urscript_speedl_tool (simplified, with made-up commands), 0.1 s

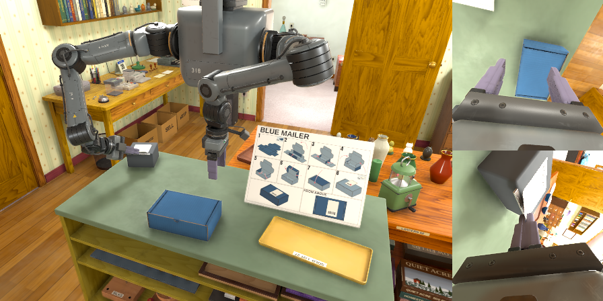R -389 664 1216, 60 50 62, 2 -79 62, 1. L -25 557 903, 0 100 0, -30 0 -95, 75. Base. Camera 763, 0 47 88, 100 -1 0

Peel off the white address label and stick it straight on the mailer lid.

right: speedl(in_tool([-0.026, 0.079, -0.042, 0.00, 0.00, 0.00]), a=5)
right: rq_move(255)
left: speedl(in_tool([0.000, 0.000, 0.000, 0.00, 0.00, 0.00]), a=5)
left: rq_move(52)
set_base([0.000, 0.000, 0.00])
